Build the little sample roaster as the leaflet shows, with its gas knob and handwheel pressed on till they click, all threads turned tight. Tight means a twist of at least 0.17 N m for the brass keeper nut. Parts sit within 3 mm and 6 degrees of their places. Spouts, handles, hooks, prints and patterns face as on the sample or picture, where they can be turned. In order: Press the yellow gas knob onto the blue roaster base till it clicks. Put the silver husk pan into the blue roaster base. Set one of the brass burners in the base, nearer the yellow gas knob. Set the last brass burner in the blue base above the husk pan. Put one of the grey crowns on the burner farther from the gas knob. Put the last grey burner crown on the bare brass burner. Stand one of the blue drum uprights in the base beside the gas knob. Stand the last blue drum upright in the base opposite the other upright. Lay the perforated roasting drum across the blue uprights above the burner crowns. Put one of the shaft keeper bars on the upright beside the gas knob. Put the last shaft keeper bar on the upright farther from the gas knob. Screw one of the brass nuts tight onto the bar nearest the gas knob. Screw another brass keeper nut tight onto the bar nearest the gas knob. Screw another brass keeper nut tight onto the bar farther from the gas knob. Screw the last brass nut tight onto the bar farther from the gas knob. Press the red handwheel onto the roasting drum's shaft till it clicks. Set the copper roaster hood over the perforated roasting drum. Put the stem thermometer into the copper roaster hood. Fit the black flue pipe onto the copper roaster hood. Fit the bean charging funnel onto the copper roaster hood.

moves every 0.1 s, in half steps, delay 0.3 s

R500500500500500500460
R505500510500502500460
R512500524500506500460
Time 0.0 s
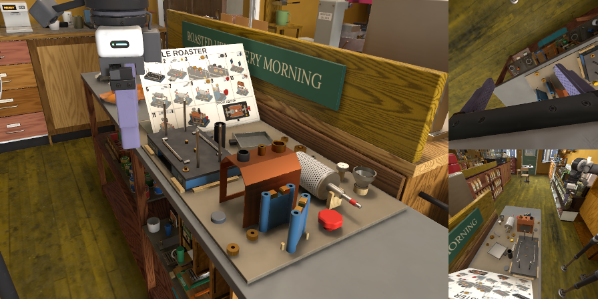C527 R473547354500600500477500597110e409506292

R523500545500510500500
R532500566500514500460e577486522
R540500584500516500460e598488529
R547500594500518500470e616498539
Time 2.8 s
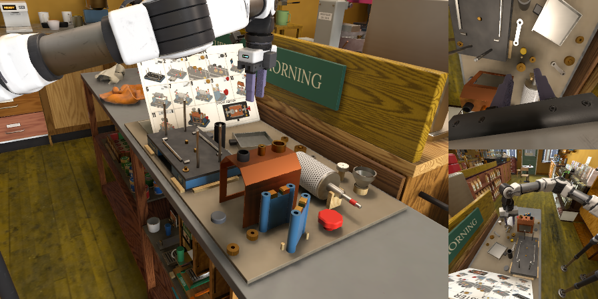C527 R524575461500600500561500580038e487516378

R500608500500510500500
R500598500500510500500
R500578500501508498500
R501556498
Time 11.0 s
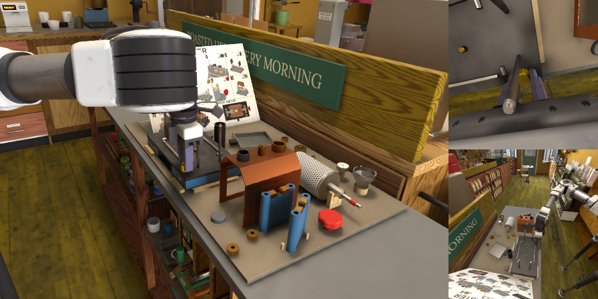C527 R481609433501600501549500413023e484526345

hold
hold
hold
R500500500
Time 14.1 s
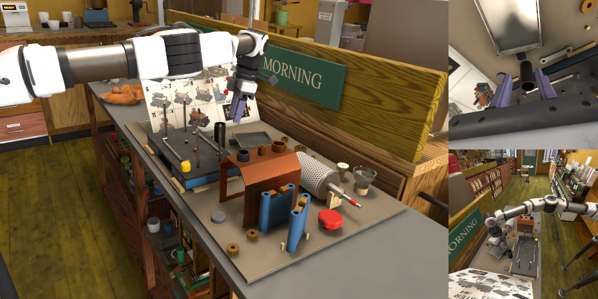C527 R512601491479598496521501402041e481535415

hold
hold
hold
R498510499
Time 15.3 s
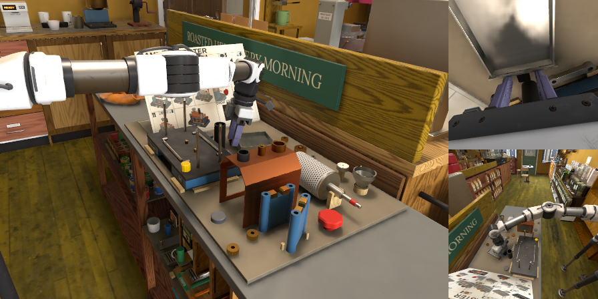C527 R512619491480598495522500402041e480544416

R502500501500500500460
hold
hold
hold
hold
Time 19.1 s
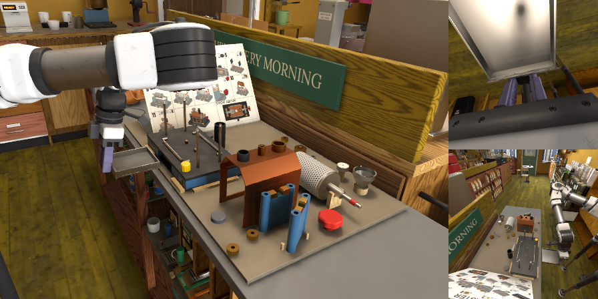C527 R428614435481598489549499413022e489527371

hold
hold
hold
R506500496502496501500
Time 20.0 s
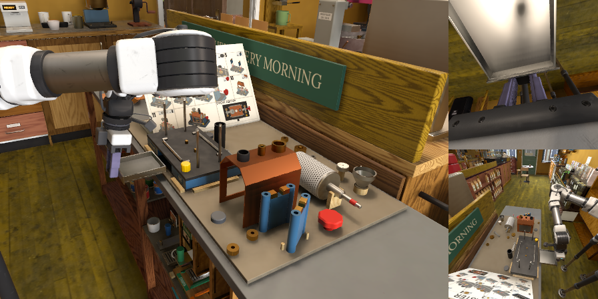C527 R432617436482598489552500415022e489529371

hold
hold
R500500500500500500500
R502500501
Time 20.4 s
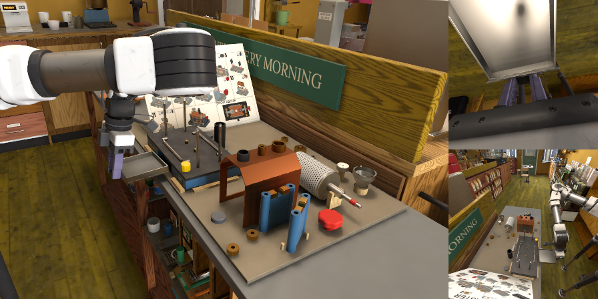C527 R433617435483598489555500417022e489528369

R507500503
R510498506
R512498507
R512498502
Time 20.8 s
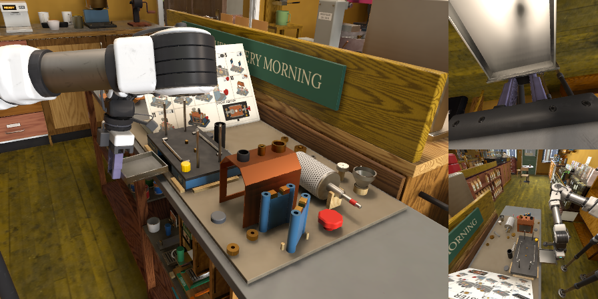C527 R433617435483598489556500417022e489528370

R511500498
R511498498
R513498505
R500500500
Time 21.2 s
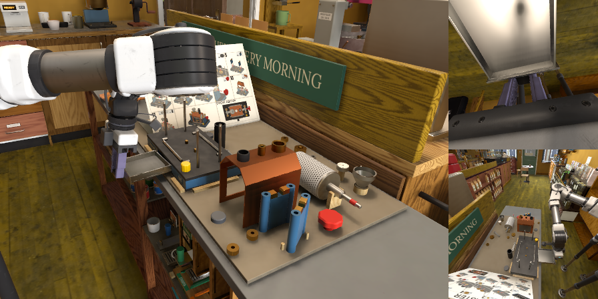C527 R435617436483598488556500417022e489528369

R500500500
hold
R502498501
hold
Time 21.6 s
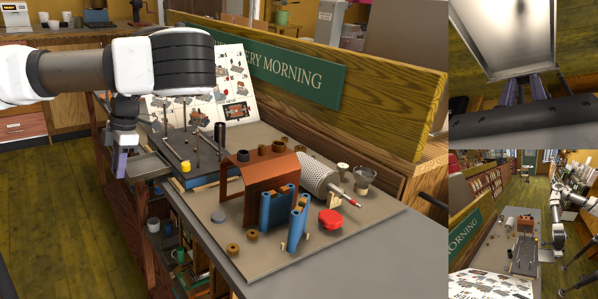C527 R436617436482598488555500416022e489528368

hold
R496498499
R491498496
R486498497
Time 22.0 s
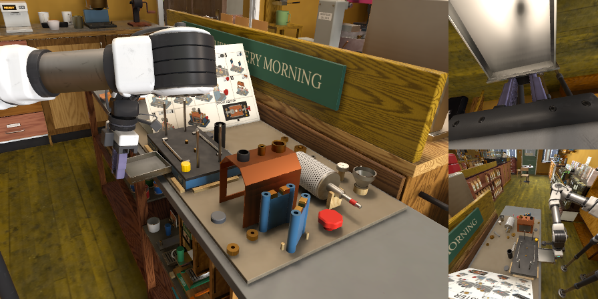C527 R436617435483598488555500417022e489528368

R486500497
hold
hold
hold
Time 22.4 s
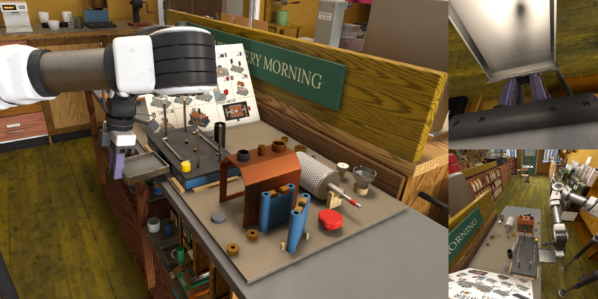C527 R434617435483598489556500417022e489528369

hold
R503498503
R506498507
R509498510
R509498510
R510498506500500500500
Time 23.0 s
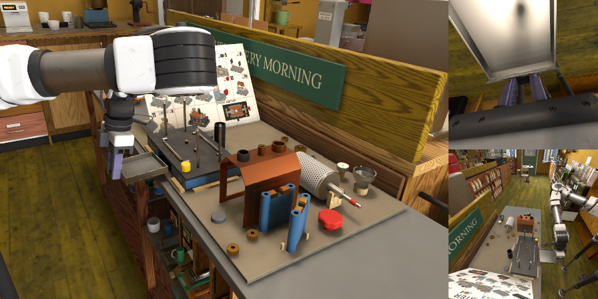C527 R433617435483598489556500417022e489528369

R511498500
R511500498
R510500502
R511500504
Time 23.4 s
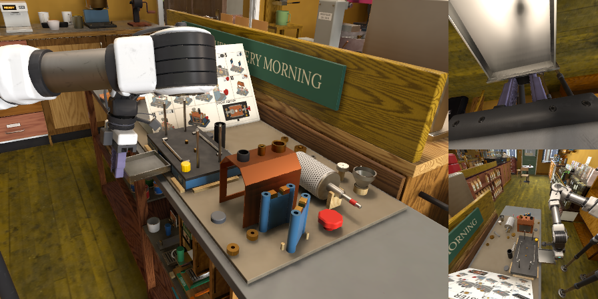C527 R435617436483598488556500417022e489528370

hold
R504498501501504498500
hold
hold
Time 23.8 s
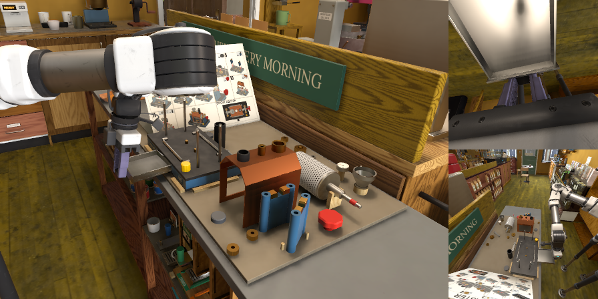C527 R437617437483598488557500418022e489528369

hold
R502500505498508499500
R505498515498512499500
R512498520500514500500
R517498522501512498500
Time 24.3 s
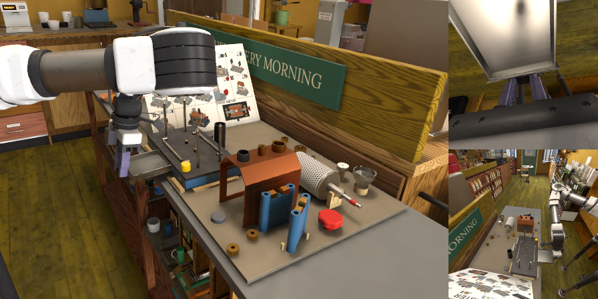C527 R437617437483598489556500417022e489528369

R533500526
R549500530
R559500531
R559498531
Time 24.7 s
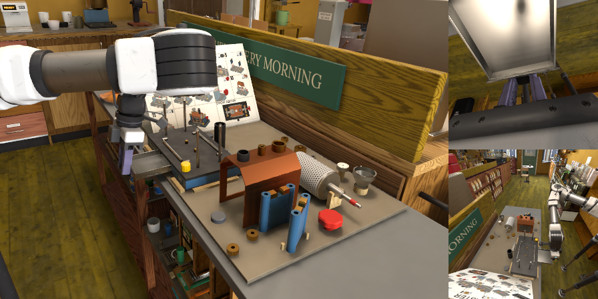C527 R439617441482598490550500414022e489529371

R555498530
R548498525
R538500519
R525502512
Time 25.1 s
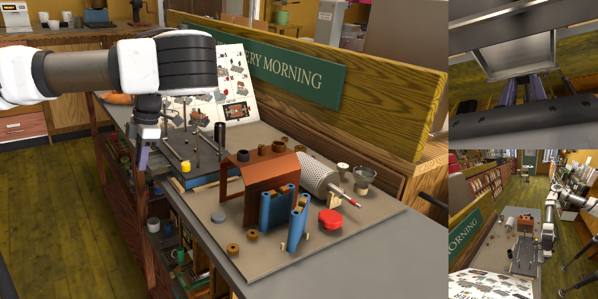C527 R448617446482598490549500413022e489529372

R513502505
hold
hold
hold
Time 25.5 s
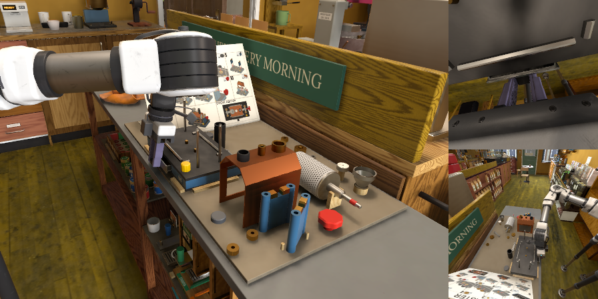C527 R457617451482598490549500413022e490530374

R503498499
R507500503
R511500504
R511500504
R511498504
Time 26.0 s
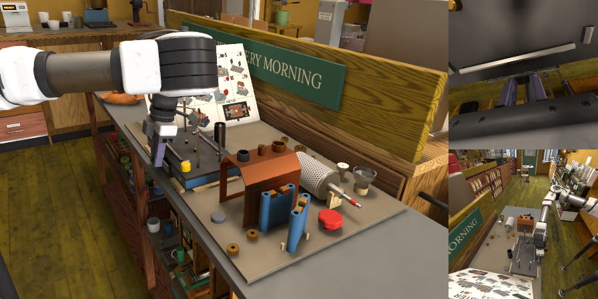C527 R457617452482598490549500413022e490530374

R511498504
R500498500
hold
hold
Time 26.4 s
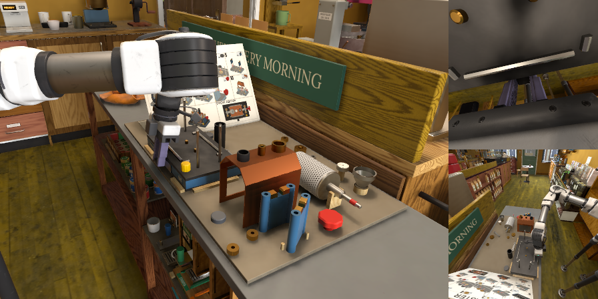C527 R459617453482598489549500413022e490531375

hold
hold
hold
R501500498500500500514
hold
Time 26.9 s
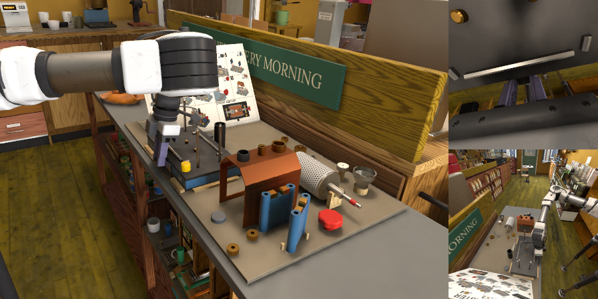C527 R459617453482598489549500413022e490531375

hold
R501500498500502500500
hold
hold
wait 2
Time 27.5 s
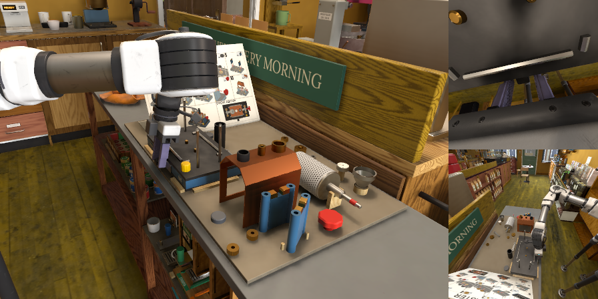C527 R459617452482598490549500413036e490531375

R501484503
R503464503500498500516
R505436504503490499500
R513422505504480500500
R541430520509460499500
R575456540511444500500
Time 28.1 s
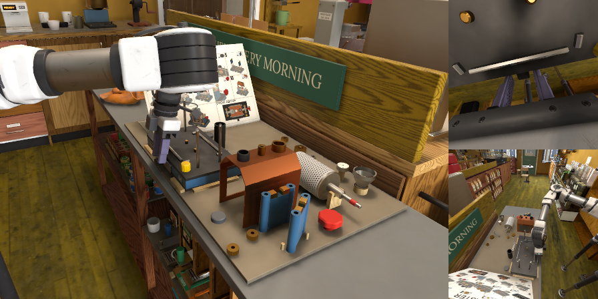C527 R460614453482598490549500413036e489529375

R595480554511438500500
R600494556511438498500
R603500549511436498500
R607502539511434498500
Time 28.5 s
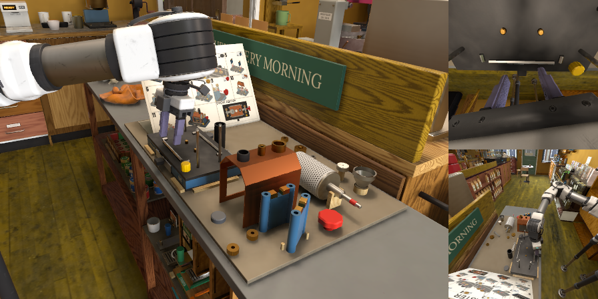C527 R470601458485598491573505432052e489524374

R609502523512434496500
R609502506510432495500
R607502484510432495500
R604502465508432495500
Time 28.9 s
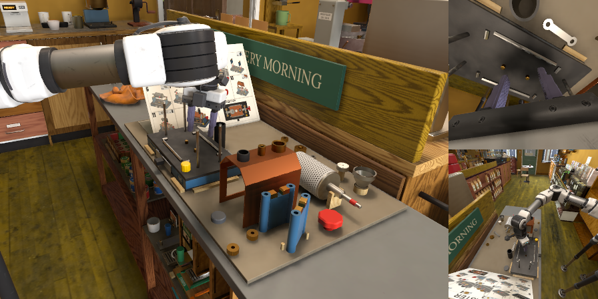C527 R488601467488599492593508465052e489528382

R599502444508434495500
R594500434508434495500
R590504428507436494500
R585510430507438494500
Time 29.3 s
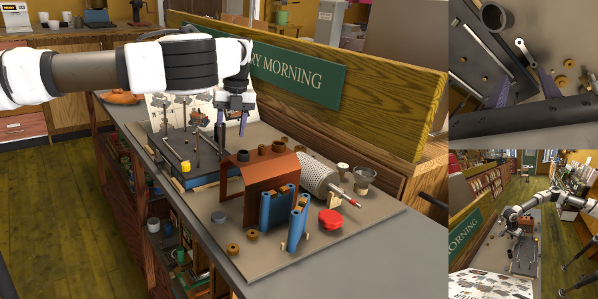C527 R511601464494600495598506516052e489531381

R567532444504444495500
R546550464503454497500
R521554485501472496500
R508542495501488498500
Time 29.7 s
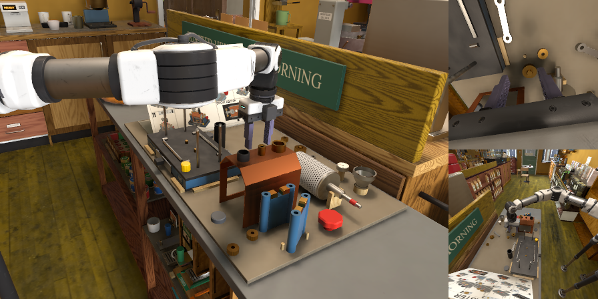C527 R527602452498600499585502552052e490533371

R500524500
hold
hold
hold
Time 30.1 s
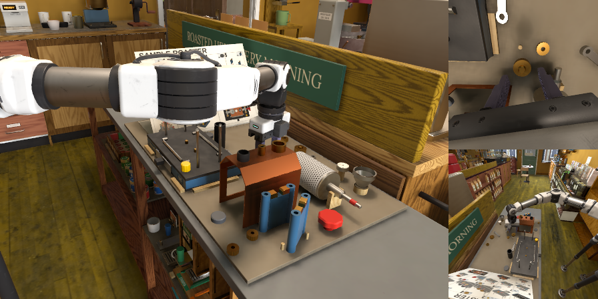C527 R533612447500600500571500570052e490538368

hold
R500510500
R498520499
R497532501
R497536501
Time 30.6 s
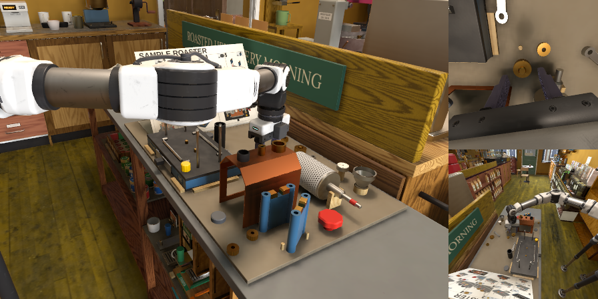C527 R533612447500600500572500570052e490539368

R498534499
R499526497
hold
hold
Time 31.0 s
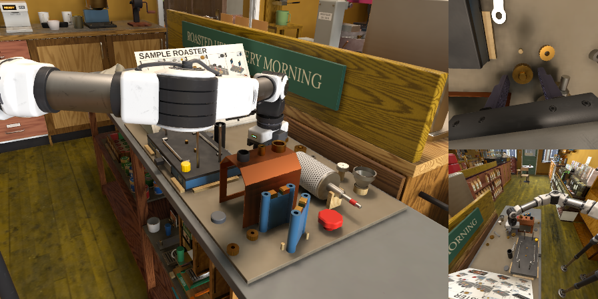C527 R533619447500600500572500570052e490541369

R500500500
R500500500500500500460
R500500500500500500460
R500500500500500500460
hold
R500500500500500500460
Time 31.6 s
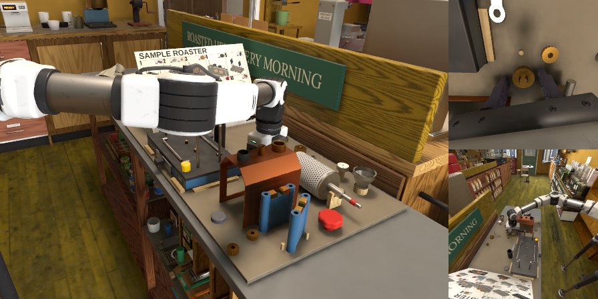C527 R533621447500600500572500570052e490543369

R500500500500500500490
R500500500500500500490
R500500500500500500490
hold
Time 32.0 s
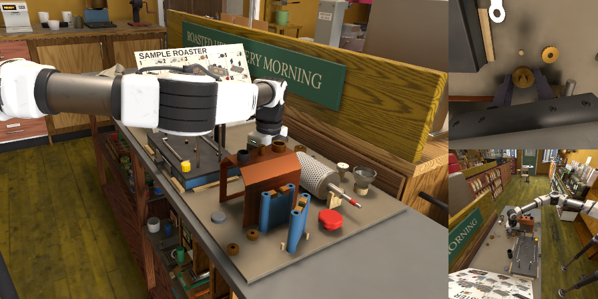C527 R533621447500600500572500570037e490543369

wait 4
R500484500
R500466500
R499438502
R496420505
R482422530
R467438558500502500500
R452464584
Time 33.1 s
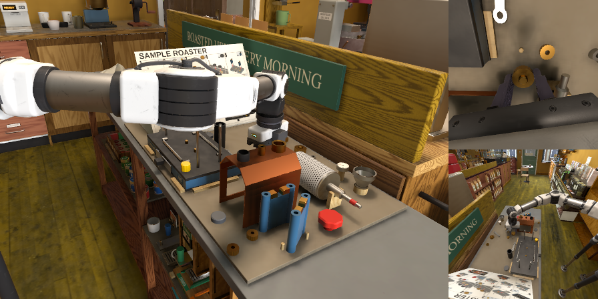C527 R533615447500600500572500570037e490540368

R445482592
R432496585
R421498570
R408500539
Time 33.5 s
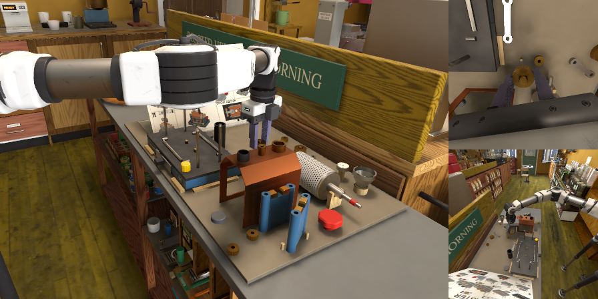C527 R527602457500600500572500569037e490533374

R398500508
R396500475
R402500455
R411504448499502502500
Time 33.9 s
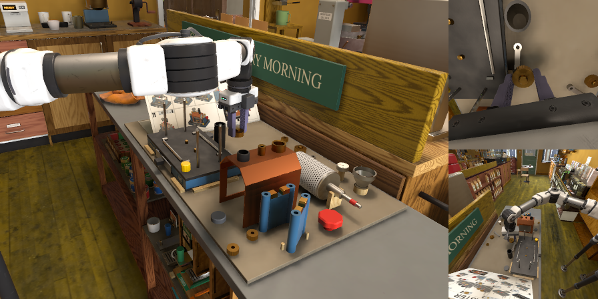C527 R512602471501600500572500569037e489532383

R424508453
R448516469e499508474
R472522483e501516487
R490518494
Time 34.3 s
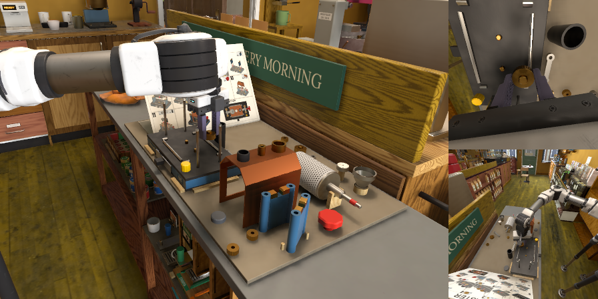C527 R492602464501600500572499569037e490530373

hold
hold
hold
R500502500
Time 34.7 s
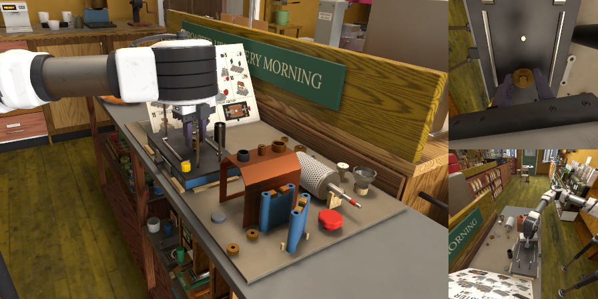C527 R485605459500600500573500569037e489531370

R503506499
R503510497
R503510497
R501510498
R500510500
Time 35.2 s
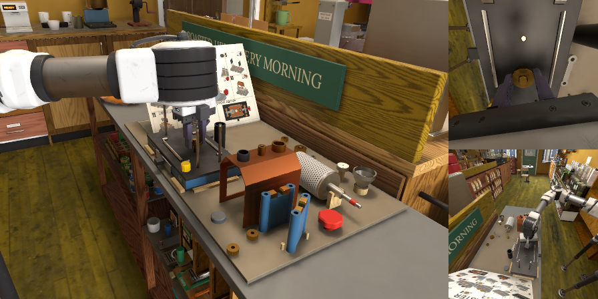C527 R485606459500600500573500569037e489532370

R500512500
R500512500
R501514498500500500500
R501512498
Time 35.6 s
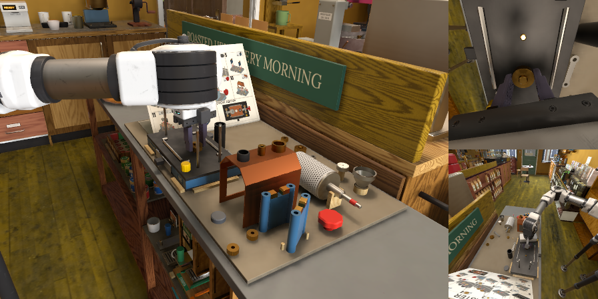C527 R485608459500600500573500569037e490533369

R501510498
hold
hold
R500500500
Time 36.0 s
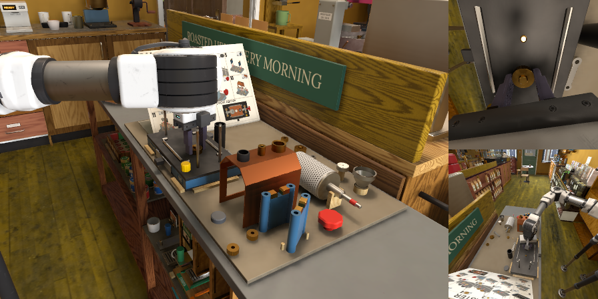C527 R485610459500600500573500569037e490534369

hold
hold
hold
R500502500500500500514
hold
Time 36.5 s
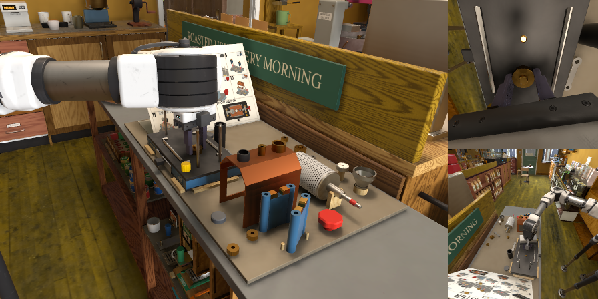C527 R485610459500600500573500569036e490534370

hold
hold
hold
hold
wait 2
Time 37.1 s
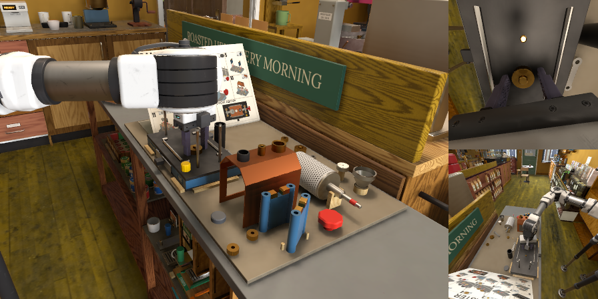C527 R485611459500600500573500569050e490534370

R501484498
R504468500500498500500
R518448503501488496500
R539442509503476493500
R574456520502462488500
R601478528501452486500
R615494534501448486500
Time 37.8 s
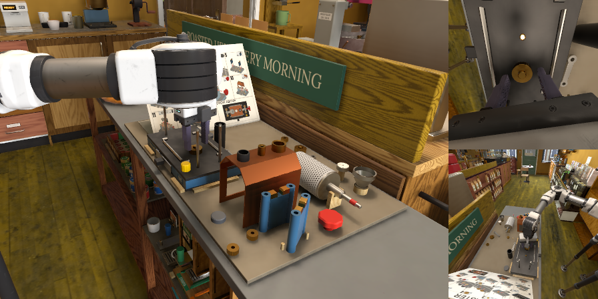C527 R486605459501600501571499571050e489531369

R619500536502448484500
R620500534502448484500
R620500534501448481500
R620500534499448480500
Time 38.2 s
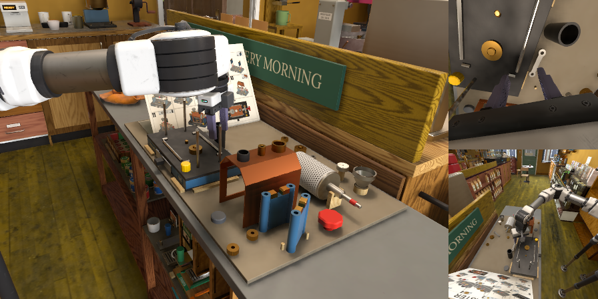C527 R504599464508600504546493588050e489529372

R619500536499448480500
R619500536497450480500
R619500536495450479500
R617504535495448479500
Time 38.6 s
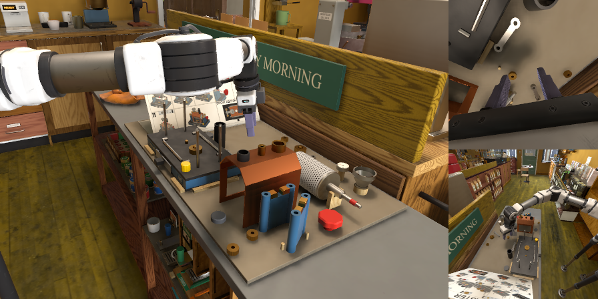C527 R528599471517598509511489599050e490531380

R611516535495448479500
R585542524495456479500
R554566517496466481500
R527566508498480489500
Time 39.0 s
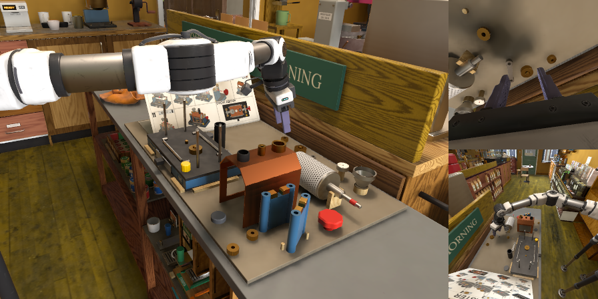C527 R548599477525596513479492598050e488535393

R512550507498490495500
R505526504
hold
hold
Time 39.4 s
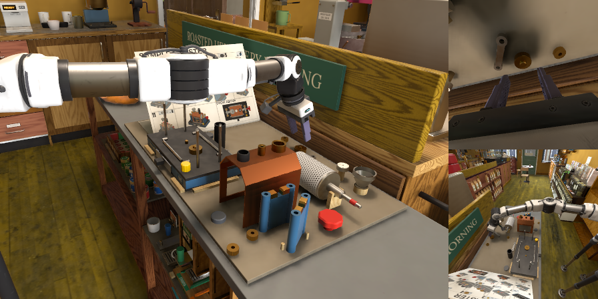C527 R564609482532593518451499587050e485543403

hold
R500508500
R501518503
R503530503503500499500
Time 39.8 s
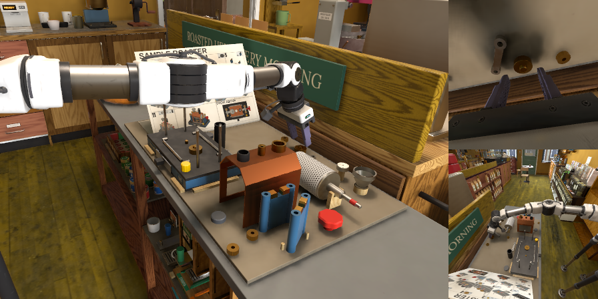C527 R564613482532593518450500587050e485545406

R505534504
R506530502
R500522504
R499512502
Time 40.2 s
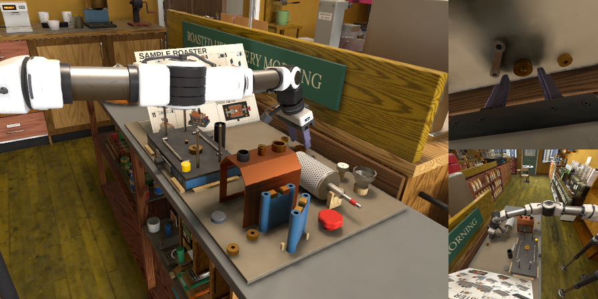C527 R564616483532593519450500587050e484547407

hold
hold
R502500501500500500460
R502500501500500500460
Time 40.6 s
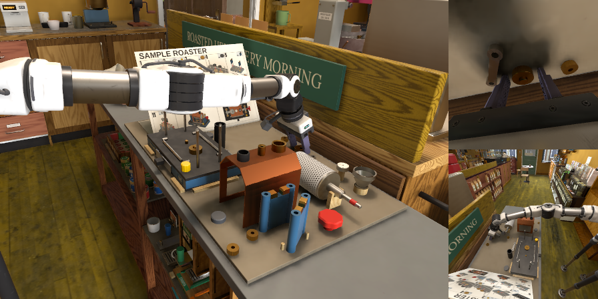C527 R565621483533593519450499587050e483550409

R500500500500500500460
hold
hold
R500500500500500500461
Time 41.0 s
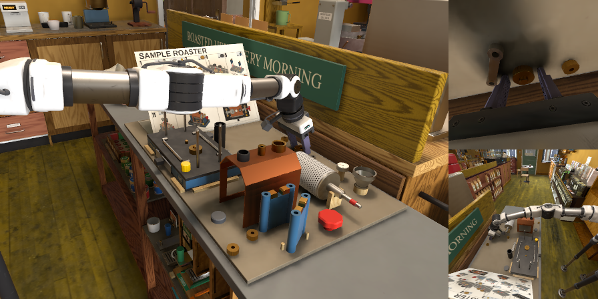C527 R565621483533592519450500587050e483550409

hold
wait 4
R498484499
R494466498
R495438496500498500500
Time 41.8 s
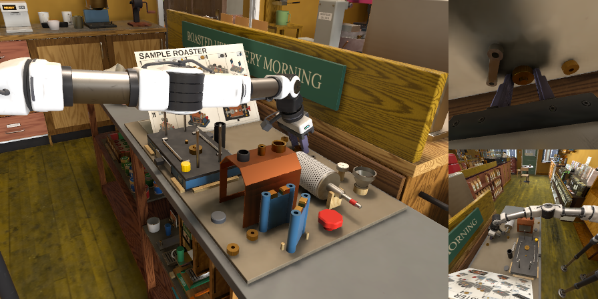C527 R565621483533592519450500587037e483550409

R491422496500496500500
R480408496500490500500
R458412497499486502500
R430436492499484502500
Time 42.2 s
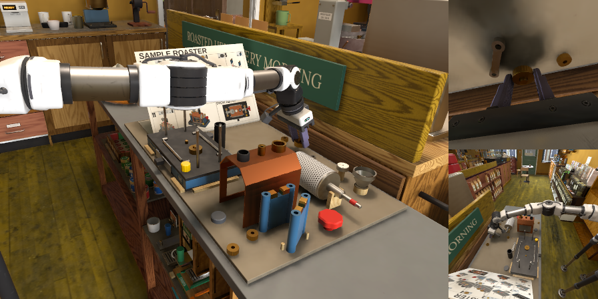C527 R564612483533592520450500586037e484547405

R406466489499484502500
R392490486499482502500
R389496487499482502500
R388500489499482502500
